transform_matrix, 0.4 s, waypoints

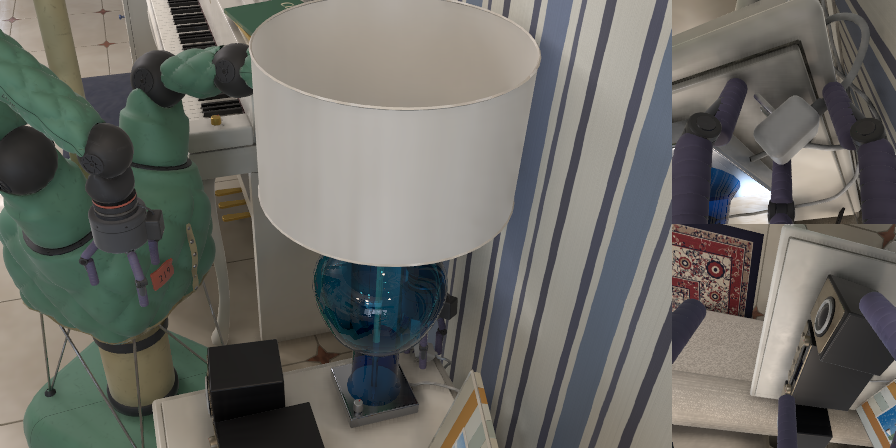R 305 -242 299, 0 0 -100, 0 100 0, 102. L 681 104 18, 14 -21 -97, 61 79 -8, 58. Camera 1009 -871 1070, -38 71 -59, 88 48 1
right matrix: -1.000 -0.001 -0.002 0.305 -0.001 1.000 0.001 -0.242 0.002 0.001 -1.000 0.299; gripper: 0.102
left matrix: -0.782 0.607 0.143 0.681 0.575 0.790 -0.212 0.104 -0.242 -0.084 -0.967 0.018; gripper: 0.058

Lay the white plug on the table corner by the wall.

right matrix: -1.000 -0.001 -0.001 0.305 -0.001 1.000 0.000 -0.242 0.001 0.000 -1.000 0.299
left matrix: -0.781 0.608 0.142 0.678 0.575 0.790 -0.213 0.108 -0.241 -0.084 -0.967 0.038; gripper: 0.078
